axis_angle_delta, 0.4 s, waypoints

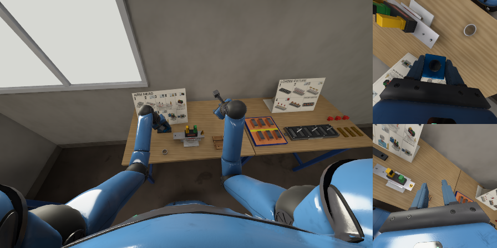R 580 -217 387, 71 -1 -71, 50 -71 50, 35. L 613 108 183, 14 -32 -94, -36 87 -35, 52. Base. Camera 105 -5 893, 60 -4 -80, -7 -100 0

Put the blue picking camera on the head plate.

right position: 0.0 0.0 0.0
left position: -0.2 -4.6 0.2; rotation: -0.42 0.49 0.76 42.0; gripper: 3.8
base: 0.0 0.0 0.0
